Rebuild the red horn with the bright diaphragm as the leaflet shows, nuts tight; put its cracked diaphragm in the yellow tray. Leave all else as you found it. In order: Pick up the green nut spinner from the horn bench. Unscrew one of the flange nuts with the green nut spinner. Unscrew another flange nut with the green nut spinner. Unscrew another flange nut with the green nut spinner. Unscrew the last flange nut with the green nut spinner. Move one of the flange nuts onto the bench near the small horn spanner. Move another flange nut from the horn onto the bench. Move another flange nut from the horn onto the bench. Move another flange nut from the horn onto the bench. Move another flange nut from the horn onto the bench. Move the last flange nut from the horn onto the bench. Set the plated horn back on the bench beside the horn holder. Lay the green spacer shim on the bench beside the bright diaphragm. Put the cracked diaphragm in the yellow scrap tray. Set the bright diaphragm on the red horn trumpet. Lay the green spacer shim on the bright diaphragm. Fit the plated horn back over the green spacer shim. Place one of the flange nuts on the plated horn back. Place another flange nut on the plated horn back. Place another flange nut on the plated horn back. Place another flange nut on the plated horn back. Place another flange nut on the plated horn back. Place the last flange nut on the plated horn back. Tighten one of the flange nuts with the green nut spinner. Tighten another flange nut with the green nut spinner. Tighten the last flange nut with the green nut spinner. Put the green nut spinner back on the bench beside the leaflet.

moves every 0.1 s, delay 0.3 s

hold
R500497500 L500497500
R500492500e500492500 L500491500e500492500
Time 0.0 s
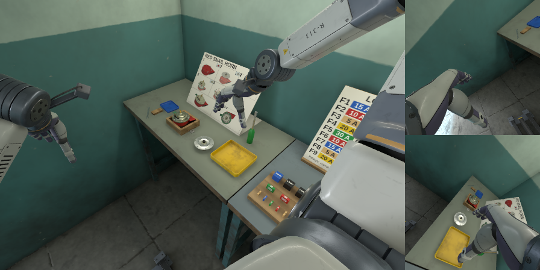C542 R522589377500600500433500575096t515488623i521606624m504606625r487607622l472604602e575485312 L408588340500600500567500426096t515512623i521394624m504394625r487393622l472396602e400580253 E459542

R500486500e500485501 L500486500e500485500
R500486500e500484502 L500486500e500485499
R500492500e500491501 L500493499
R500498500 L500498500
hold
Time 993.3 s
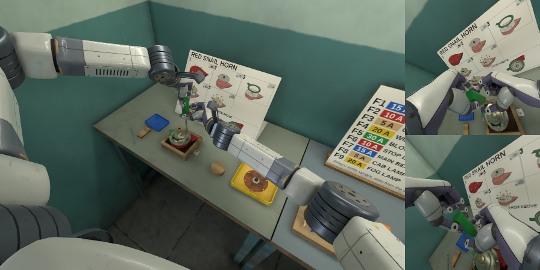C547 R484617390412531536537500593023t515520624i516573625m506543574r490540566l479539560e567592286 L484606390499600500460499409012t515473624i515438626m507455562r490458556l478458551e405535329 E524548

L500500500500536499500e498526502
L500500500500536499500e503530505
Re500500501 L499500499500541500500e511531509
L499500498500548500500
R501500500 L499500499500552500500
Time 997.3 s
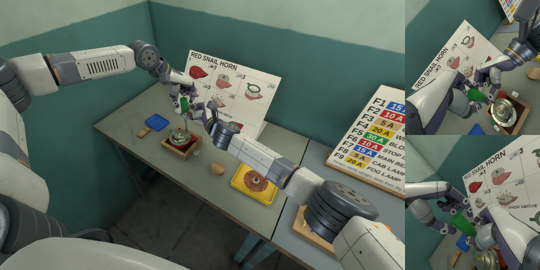C548 R484617390412531536537500593012t515527624i515563625m507545563r490542557l479541552e567592286 L483606391500600500417500443024t515481624i515426626m506457574r490460566l478461559e399548326 E524548

L500500501500453500500
L500500501500447500500
L500500501500443500500
L500500501500442501500e545498523
L500501500500442501500
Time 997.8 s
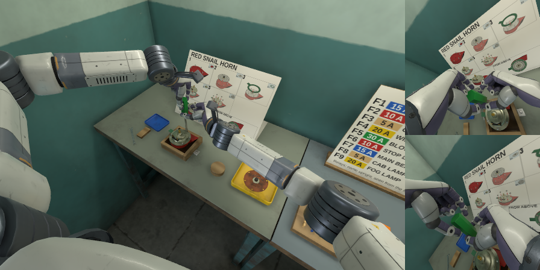C548 R484617390412531536538500593011t515527624i515563626m507545563r490542556l478542551e567592286 L483606391500600500478500403024t515481624i515426626m506457574r490460566l478461559e403546329 E524548

L500499500500442501500
L500501499499442501500e550503515
L500501499499443501500e551490512
L500501499499443501500e550480508
L500499499499444500500e546478504
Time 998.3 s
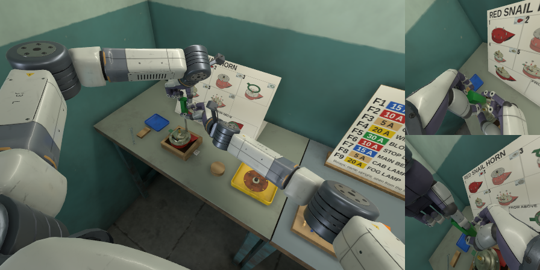C548 R484617390412531536538500593011t515527624i515563626m507545563r490542556l478542551e567592286 L483606391501600501570500429024t515481624i515426626m506457574r490460566l478461559e424547339 E524548

L500498499500461500500e532486502
Rt502513496r500501500 L500498500500483500500
hold
hold
hold
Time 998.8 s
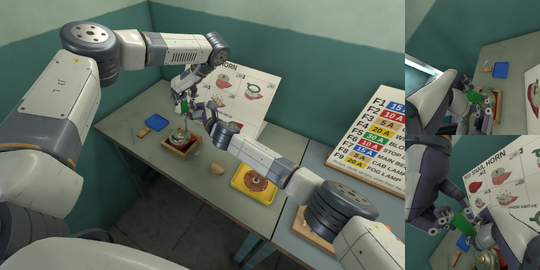C548 R484617390412531536538500593011t515527624i515563626m507545563r490542556l478542551e566592286 L483606390500600500599500514024t515481624i515426626m506457574r490460566l478461559e446540343 E524548

Rt501507499i501492498 L501500500500500500500t500495500i500506500
Rt500501500i500499500
Rt500498500i500502500 Lt500495500i500506500
Rt500497500i500504500 Lt500496500i500506500
Rt500493500i500509500m500500502r500499501l500499501 Lt500496500i500506500
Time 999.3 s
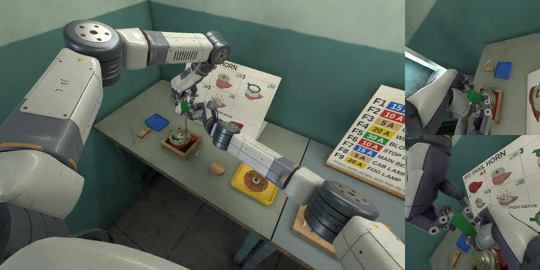C548 R484617390412531536538500593011t515528624i515564626m507545563r490543556l478542551e567592286 L483606390500600500599500517023t515480624i515427626m506457574r490460566l478461559e447540343 E524548

Ri500508500m500499505r500500503l501498503 Lt500496500i500506500
Rt501497500i500505499m500500506r500498506l500498505 Lt499500500i500503500
Ri500501499m500500506r500499503l500499503 Lt500495499i501506498m500500499
Rm500500506r500497504l500500502 Lt501490497i502511496m500500497r500500497l501500498
Rr500498503l501500502 Lt502486496i502513495
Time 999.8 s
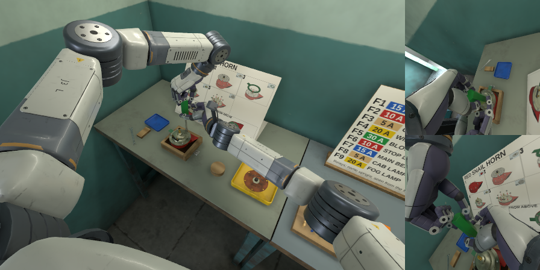C548 R484617390412531536538500593022t515521624i515572626m507544565r490542557l478540552e567592286 L483606390500600500599500517013t515474625i515435626m506457574r490460566l478461559e447540343 E524548

Li501512496m500500497r500500497l501500497
Rr500500502l500500502 L500500500t501486497m500500497r500500497
Rl500500502 Li502512497m500500497l501500498
Rm500499501r500501501 Lm500500497r500500497l500500498
Rr500501501l500500502 L500500500500504500500
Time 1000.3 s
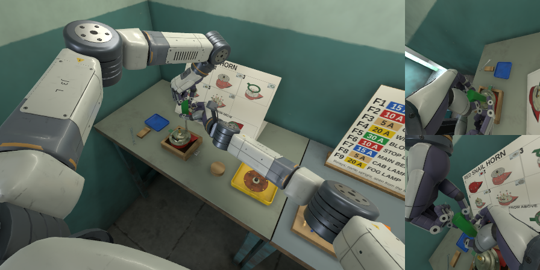C548 R484617390412531536538500593023t515521624i515573625m507544573r490539564l479539557e567592286 L483606390500600500599500517011t515473624i515437625m506457571r490460563l479460557e447540343 E524548

L500500501500513500500t501488497i502514496m500500497r500499497l500500498
L500500501500525500500
L501500501500540500500m500500497r500499498l500499498e476487496
L501500500500551500500
L501500500500556500500e460486491
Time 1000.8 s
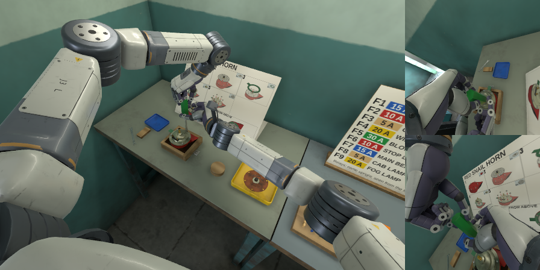C548 R484617390412531536538500593022t515521624i515573625m507543574r490540566l478539560e567592286 L483606391500600500600500509011t515472624i516437626m506456567r490460559l479460554e446540343 E524548

L501500500500557500500m500499498r500499499l500499499
L501501500500556500500e454494486
L502501500500556499500
L501501499500556499500i502513496r499499499l500499499e453502481
L501500499500555500500
